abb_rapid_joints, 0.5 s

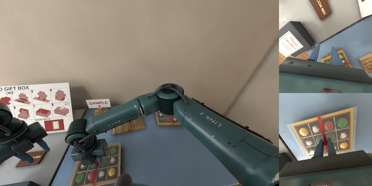R joints 88 -13 -104 88 -92 77 -80, 315 146 58, 1 0 -100, 1 -100 0, 14. L joints 114 83 -117 126 -90 85 -92, 337 349 132, 0 0 -100, 72 -69 0, 37. Torso joints 356. Base. Camera 116 -13 523, 83 -11 -55, -13 -99 0
T_ROB_R: MoveAbsJ [88.4,-12.6,-104.1,87.7,-91.7,76.5,-79.8], vmax, fine, tool0;
T_ROB_R: g_MoveTo 14.1;
T_ROB_L: MoveAbsJ [113.6,83.5,-117.4,126.1,-90.3,85.3,-91.9], vmax, fine, tool0;
T_ROB_L: g_MoveTo 36.9;
Set_torso [355.5];
Set_base [0.0,0.0,0.0];

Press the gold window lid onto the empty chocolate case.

T_ROB_R: MoveAbsJ [89.3,-12.4,-103.4,88.4,-90.9,77.3,-79.6], vmax, fine, tool0;
T_ROB_R: g_MoveTo 0.2;
T_ROB_L: MoveAbsJ [113.8,83.5,-117.2,126.2,-90.1,85.6,-91.9], vmax, fine, tool0;
Set_torso [354.5];
Set_base [-0.1,0.1,0.0];
